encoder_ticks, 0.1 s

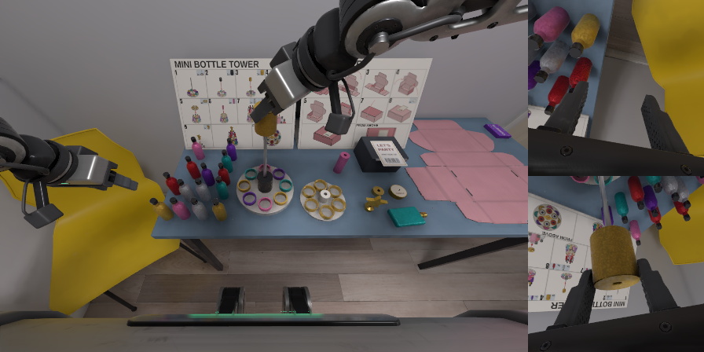R joints 127 34 -114 122 -94 42 -132, 427 -7 294, 44 47 -77, -73 68 0, 47. L joints -17 75 17 136 -114 85 -140, 345 341 152, 34 0 -94, 0 100 0, 60. Torso joints 384. Base. Head 0 53. Camera 114 0 489, 61 0 -80, 0 -100 0
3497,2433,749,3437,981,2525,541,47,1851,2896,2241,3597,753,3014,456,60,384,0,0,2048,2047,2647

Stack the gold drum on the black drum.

3488,2431,742,3442,958,2518,557,37,1946,2950,2126,3580,778,2978,508,34,384,0,0,2048,2047,2647
